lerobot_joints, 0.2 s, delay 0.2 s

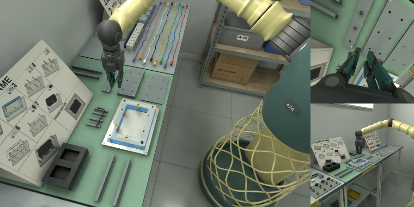R joints 121 56 51 99 105 75 -31, 751 -396 945, -1 1 -100, -92 40 1, 21. Torso joints 606. Base. Camera 843 234 1568, -26 -57 -77, -94 34 6
{"j1.pos": 120.5, "j2.pos": 56.0, "j3.pos": 50.7, "j4.pos": 99.1, "j5.pos": 105.2, "j6.pos": 75.0, "j7.pos": -31.2, "grip.pos": 19, "t1.pos": 605.7, "forward.pos": 0.0, "left.pos": 0.0, "turn_left.pos": 0.0}

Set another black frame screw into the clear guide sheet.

{"j1.pos": 118.7, "j2.pos": 59.5, "j3.pos": 52.5, "j4.pos": 93.4, "j5.pos": 104.1, "j6.pos": 77.3, "j7.pos": -78.0, "grip.pos": 19, "t1.pos": 605.6, "forward.pos": 0.3, "left.pos": 0.1, "turn_left.pos": 0.0}
